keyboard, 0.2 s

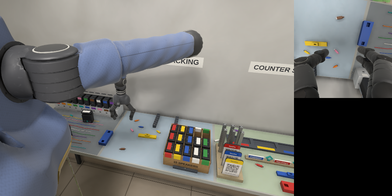R -167 755 1019, -1 100 -1, -98 0 19, 85, tips 0 -55 177, 15 53 178, -15 53 178. Base. Camera 923, -1 51 86, 100 1 0

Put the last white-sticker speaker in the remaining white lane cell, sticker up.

> a48 w27
